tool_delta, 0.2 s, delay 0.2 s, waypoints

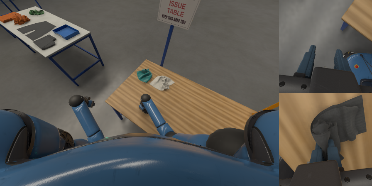R 43 851 310, -1 100 -1, 72 2 69, 13. L -403 706 304, -15 93 32, 97 21 -15, 42. Base. Head 0 60. Camera 898, 0 87 50, 100 0 0

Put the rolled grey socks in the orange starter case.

R504523494542497488494 L500500500 B500500500 E504496
